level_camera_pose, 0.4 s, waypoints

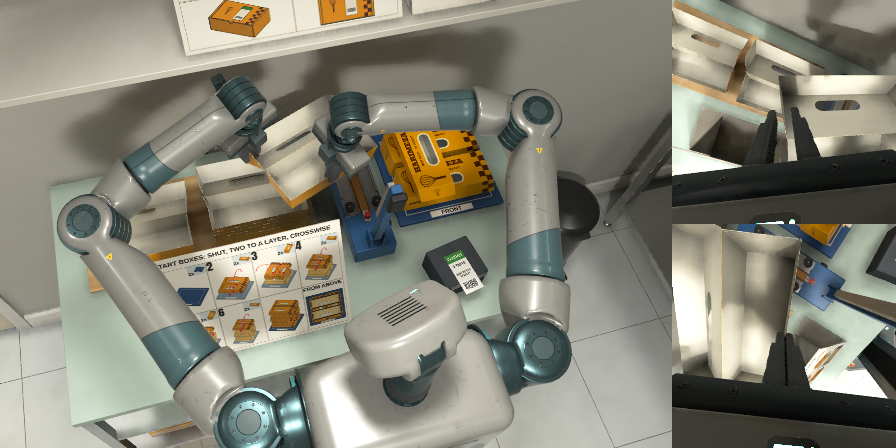R 33 1239 794, -10 99 12, 60 16 -78, 1. L -146 1205 827, -3 97 24, 70 -15 70, 22. Base. Camera 1578, 3 88 48, 100 -3 0
R508810449490599512560516422001 L463801457497597524570485570022 B500500500

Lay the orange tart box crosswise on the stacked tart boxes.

R508810449490599513560516422000 L458800451503596528570478568022
